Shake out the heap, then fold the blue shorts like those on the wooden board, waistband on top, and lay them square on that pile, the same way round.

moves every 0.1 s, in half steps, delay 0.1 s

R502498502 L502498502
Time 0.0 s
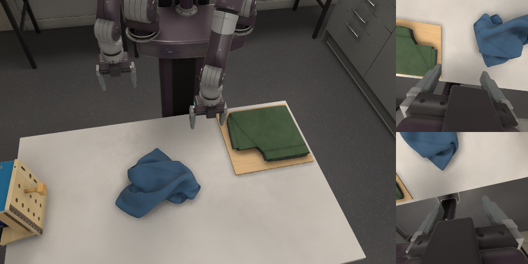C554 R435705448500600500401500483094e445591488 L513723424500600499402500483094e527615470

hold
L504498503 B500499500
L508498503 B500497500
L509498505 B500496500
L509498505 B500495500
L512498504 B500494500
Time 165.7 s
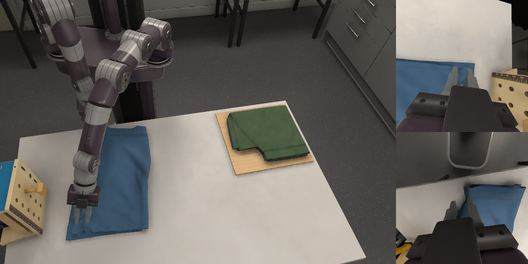C554 R408766456500600500595500530026e400639464 L422763351488585448402481491022e442673433

L500498502 B482499562
B484500553
B488500540
B494500522
R500500500500500500500
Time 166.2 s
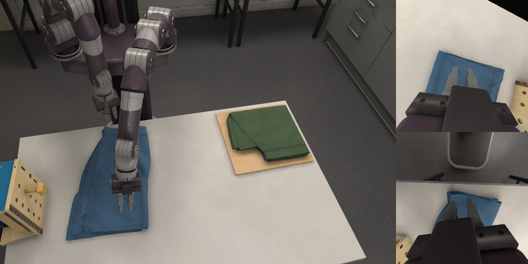C554 R417766462500600500590500544026e410639468 L447763360495585447405480477022e456674445

hold
hold
hold
R499498504500502500522 L501496510500502500518
R498500502498516500500 L501494536503514494500
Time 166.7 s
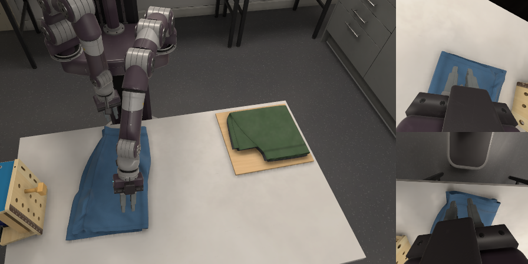C554 R417766461500600500590500543038e410639469 L447763360495585447405480477022e456673446

R498504500498530498500 L503490565504528488500
R498504500498534498500 L505488581504534486500
R496504501498536498500 L504490585506534487500
R496504501497536495500e506504489 L504494583508536487500
R496504499497536495500 L505494581508536487500
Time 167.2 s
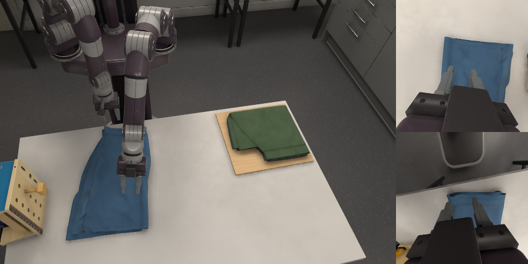C554 R416767461502600498599498514048e410640467 L447761380491588453400493505040e458659452

R498504500499536496500 L505496579506536485500
R498502500498536498500 L503496579506536485500
R496504499498538498500 L501498579508536487500
R496504499498536498500 L501498579508536487500
R496504499498536498500 L502500575506534487500
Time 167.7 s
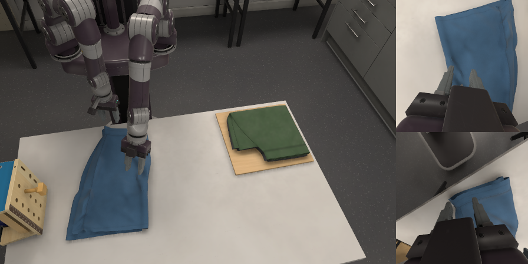C554 R416769460504600495597495476048e411641466 L448761402488592462409505540040e459653464

R496504499497536495500 L502500575506534485500
R496504499497536495500 L500500575508536485500
R496502499498536498500 L498500570508536487512
R496502499498536498500 L498502568506534487500
R496504499498536498500 L498504568506530489500
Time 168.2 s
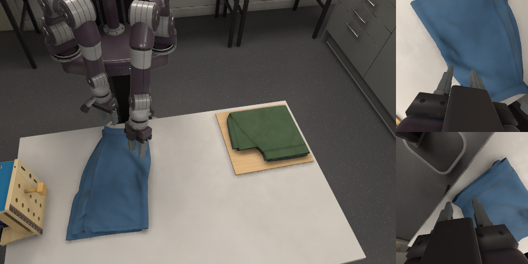C554 R415770460505600492585492448048e411643466 L448761418490594469425513565052e459648473

R496504499498536498500 L497506568506528489500
R496504499498536498500 L497508566506528489500
R496504499497536495500 L497510564506530489500
R496504499497536495500 L497512562506530489500
R496502499498536498500 L497514562506528489500
